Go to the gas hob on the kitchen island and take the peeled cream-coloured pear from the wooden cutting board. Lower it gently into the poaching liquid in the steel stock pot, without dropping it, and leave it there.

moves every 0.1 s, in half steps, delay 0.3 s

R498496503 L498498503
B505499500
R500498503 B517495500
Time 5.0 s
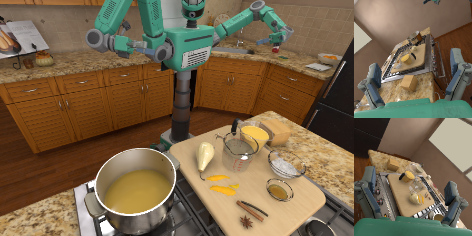C535 R477545432599507486490459409116e465480480 L628547510429507430436534569116e645517627

L504498498 B531491500
R505502489 B543488500
B550486500
B552485501
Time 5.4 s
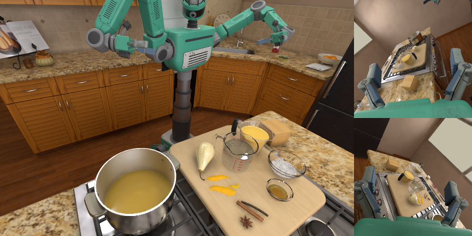C535 R478544431599507486490459409116e467480477 L629546509429507430436534569116e647517624

B546487501
B534491500
L493494513 B519496500
hold
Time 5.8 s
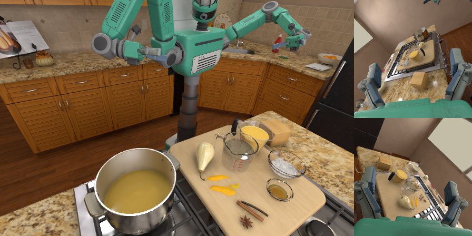C535 R492545408599507487491459409116e479480459 L643547486429507430435533569116e658517605

hold
hold
hold
hold
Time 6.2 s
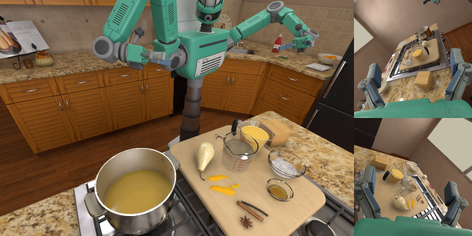C535 R495545402599507487491459409116e484480451 L646547481429507430436533569116e664517598

hold
hold
hold
hold
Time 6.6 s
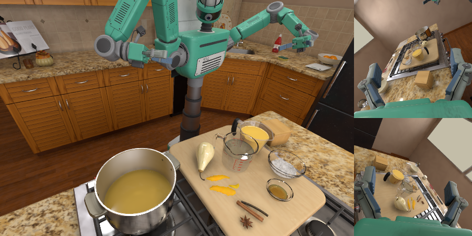C535 R496545403599507487491459409116e484480451 L647547482429507430435533569116e664517598

hold
R510504493504504501500
R520512480508508503500
R524518473515514506500
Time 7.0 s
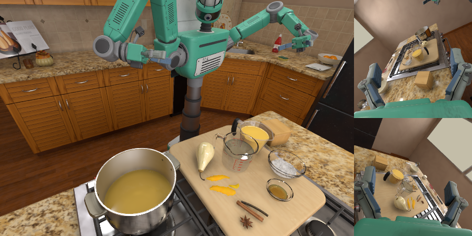C535 R495545403599507487491459409116e484480451 L646547481429507430436534569116e663517598

R526518470523520506496
R525516471526524509500
R524516473526524509493e568506494
R523516475527526507500
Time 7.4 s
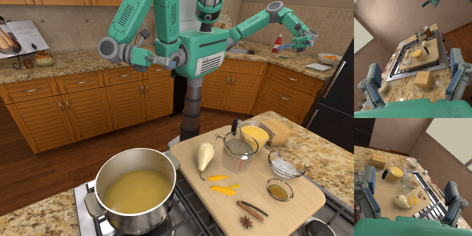C535 R499549398597511480484467407116e488481449 L646547481429507430435533569116e663517598

R523516475527526507497
R520516475526524509500
R518516478527524510497
R518516478527526510500
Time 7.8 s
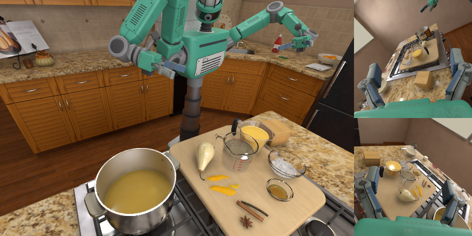C535 R504552392592521467471483406109e501482448 L646547481429507430435534569116e663517598

R518516478526526509497e571518511
R517516480526524509500e569522510
R517516480526524509497
R516518482526526509500
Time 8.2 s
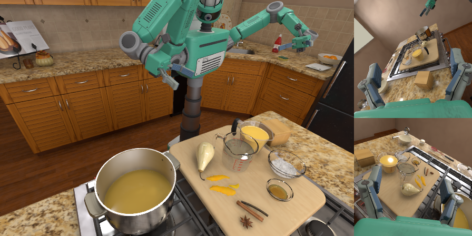C535 R509557386583535457454500411103e515484450 L646547481429507430436534569116e663517598

R514518483527526507497
R514518483527524507500
R514518480526524509497
R514520480527524510500e559534507
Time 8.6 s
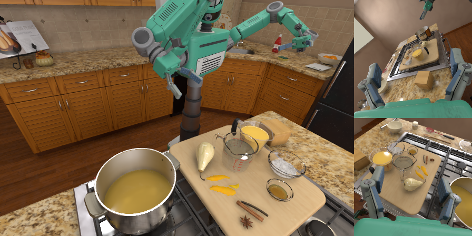C535 R513562381570551450436515425094e528488453 L646547481429507430435533569116e663517598

R514522483527524510497
R513522485526526509500
R510522485526526509497
R510522485526524509500
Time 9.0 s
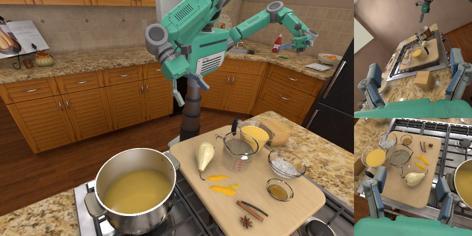C535 R517566377559564451424524440091e540494455 L646547482429507430435534569116e663517598

R513524485527524507497
R513526485527524507500e535538488
R510526485526524509497e535540486
R509528487526524509500e529538484
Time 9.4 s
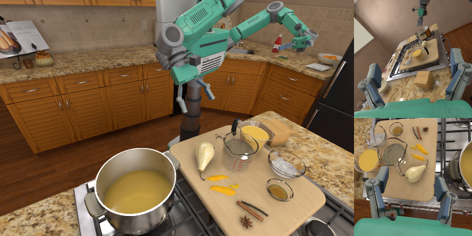C535 R520571373545577455413528460085e548500456 L646547482429507430435534569116e663517598

R511528488527526507500
R511530488529526508500
R510532490529524508500
R510536490526524509500
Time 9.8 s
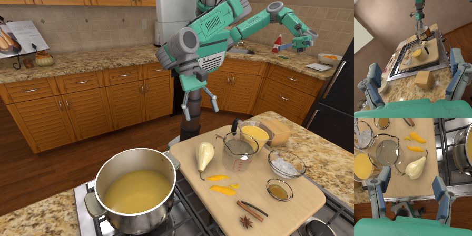C535 R523577370533588465406528483079e555508453 L646547482429507430435534569116e663517598

R509538491526524509500
R507542493526524509500e513544465
R506542495524522507500e510544465
R505540496518516503500e506538470
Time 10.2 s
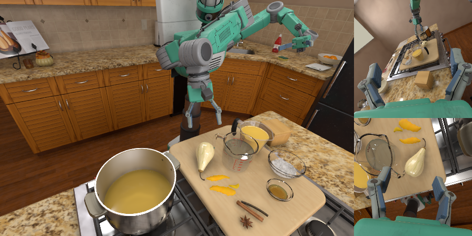C535 R526586367520596481403522510079e558515448 L646547482429507430435534569116e663517598

R504534498510510503500
R501520498504506501500
hold
hold
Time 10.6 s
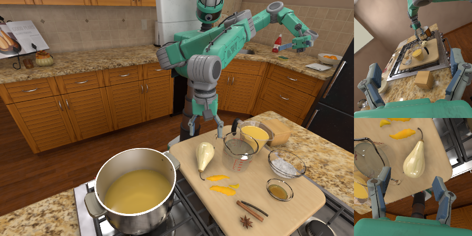C535 R528595366514599494405515526079e560523442 L646547482429507430435533569116e663517598

hold
hold
hold
R494496501
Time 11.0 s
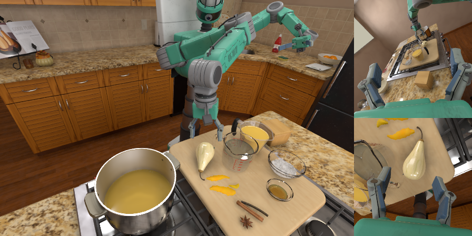C535 R528597365513599496405514529079e561525440 L646547482429507430435534569116e663517598

hold
R496496502
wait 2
R500516500
R501538498
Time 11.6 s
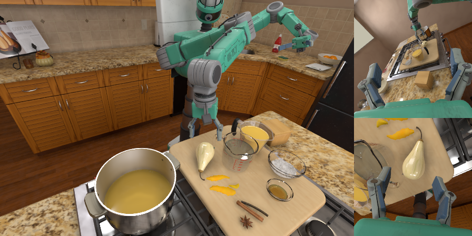C535 R528597366513599496405514529079e560525440 L646547482429507430435534569116e663517598

R502558497
R505564496500502500500e510538483
R504562498e510538485
R503554500e507530487
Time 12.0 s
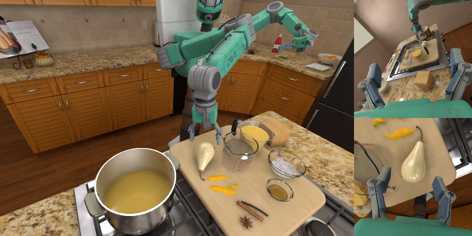C535 R529603365513599496405514529079e561526439 L646547482429507430435534569116e663517598

R500542500e505528489
R500532500
R501526498
R501522498
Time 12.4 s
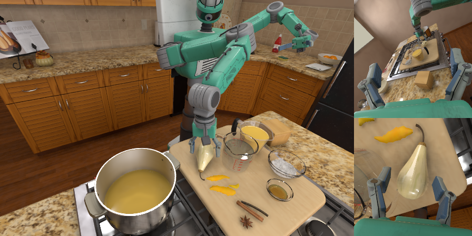C535 R530616365513599496405514529079e562533436 L646547482429507430435533569116e663517598

R497512500
hold
R499498502
R499498502500500500477
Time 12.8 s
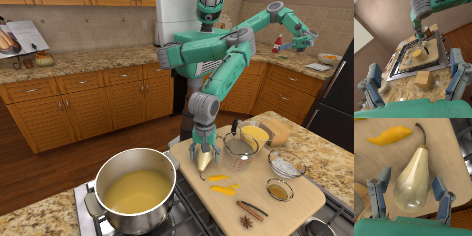C535 R530622364513599496405514529079e563537434 L646547482429507430435533569116e663517598

hold
hold
hold
hold
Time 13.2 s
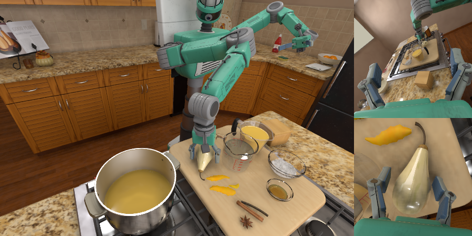C535 R530623364513599496405514529079e563537434 L646547482429507430435534569116e663517598

hold
hold
hold
R497482500500500500497
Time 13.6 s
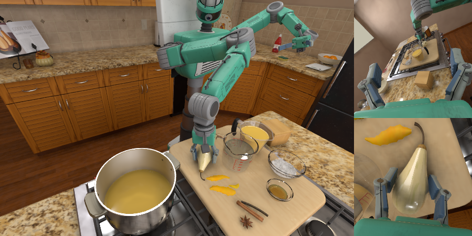C535 R530623364513599496405514529059e563537434 L646547482429507430435534569116e663517598

R494464501
R490444503e497478510
R488432506e496474512
R483418503e490466510
R480412498e483464503
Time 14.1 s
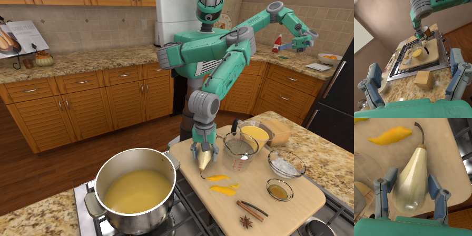C535 R530619364513599496405514529058e562535435 L646547481429507430435533569116e663517598

R472414487e479466495
R467424481e473470486
R467444481e474480481
R474460484
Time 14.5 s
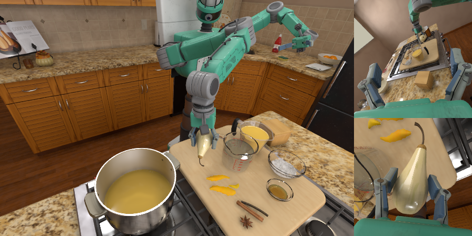C535 R527603364513599496405514529058e560527438 L646547482429507430436534569116e663517598

R484478491
hold
hold
hold
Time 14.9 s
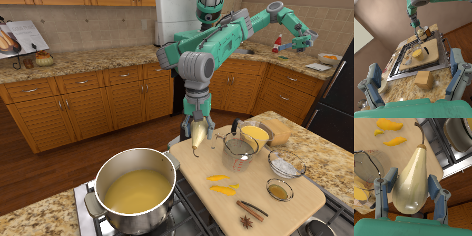C535 R521591360513599496405514529058e555522435 L646547482429507430435533569116e663517598

hold
R481494489
R460490474
R438486456
R425486447e445506436
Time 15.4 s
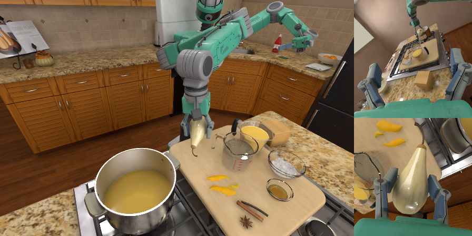C535 R520590360513599496405514529058e554521435 L646547481429507430435533569116e663517598

R416484442e437510433
R414486438e427510433
R412488437e422512434
R414498441e421520439
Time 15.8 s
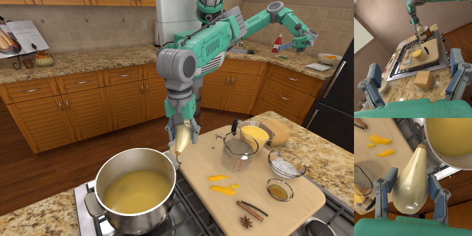C535 R508588351513599496405514529058e545521424 L646547482429507430435534569116e663517598

R424524448e429532444
R441556458e446544452
R464578474e470548464
R486586492e493548475
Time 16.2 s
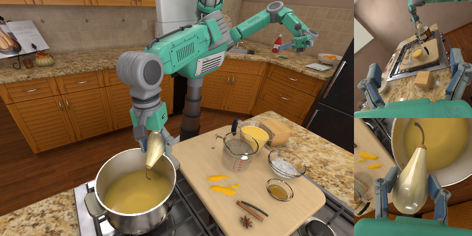C535 R488587336513599497405513529058e528523410 L646547481429507430435534569116e663517598

R499582502e504544483
R502570504e505540486
R501556506
R501544506
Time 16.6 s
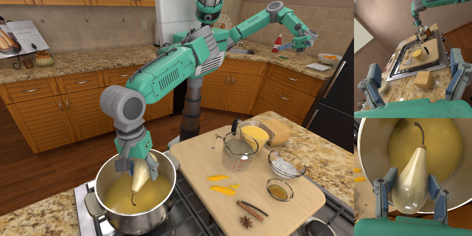C535 R481606330513599497405514529058e520533402 L646547481429507430436533569116e663517598

R502532504
R500522503
R499516504
R499514504
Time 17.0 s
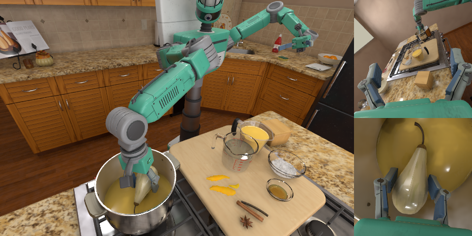C535 R481618330513599496405514529058e520539400 L646547481429507430436533569116e663517599

R499514504
R500514503
R500514503
R499514504
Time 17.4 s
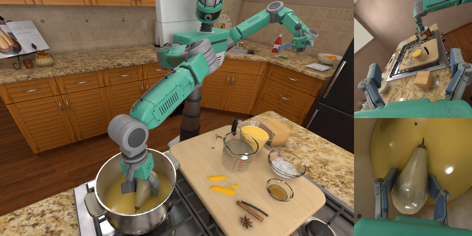C535 R481623330513599496405514529058e520542399 L646547481429507430436534569116e663517599

R499506504
hold
hold
hold
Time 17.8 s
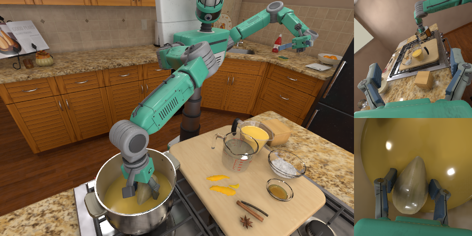C535 R481627330513599496405514529058e520544398 L646547481429507430436534569116e663517598

hold
R502494504
hold
hold
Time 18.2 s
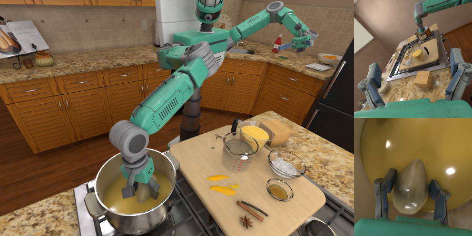C535 R481627330513599496405514529058e520544398 L646547481429507430436534569116e663517598

hold
R499496504500500500525
hold
hold
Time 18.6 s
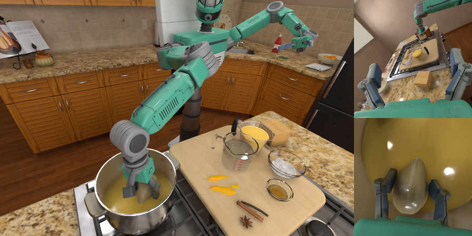C535 R481627330513599496405514529058e520544398 L646547481429507430436533569116e663517598

hold
hold
hold
hold
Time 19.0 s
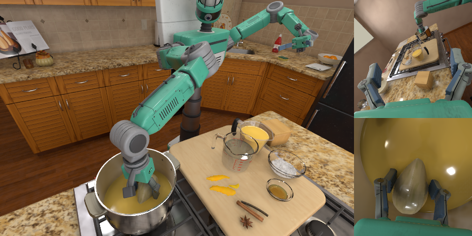C535 R481627331513599496405514529058e520544398 L646547481429507430436533569116e663517598

hold
hold
hold
R500486503
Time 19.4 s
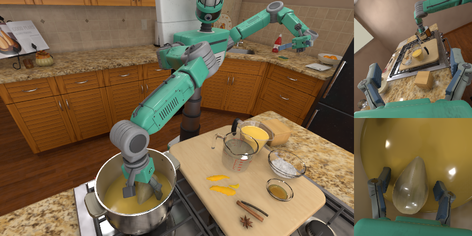C535 R481627331513599496405514529083e520544398 L646547481429507430436534569116e663517598

R500468503e505496503
R499446504e505484506
R499426504e503470510
R500408503e501462513
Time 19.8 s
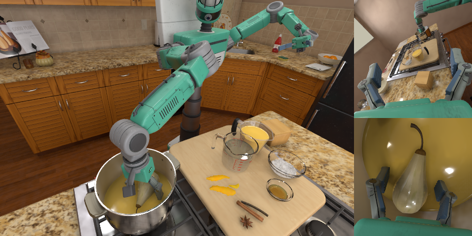C535 R481626330513599496405514529083e520543398 L646547481429507430436533569116e663517598

R500398503e498458516
R499400504492498501500e508454523
R499416504477496508500
R500434507467494511500
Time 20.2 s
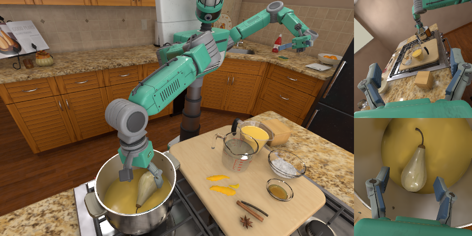C535 R481609331513599496405514529083e521536401 L646547481429507430436534569116e663517598

R500444510465494512500
R500450514465494512500
R500454520465494512500e548470549
R501460526465494512500
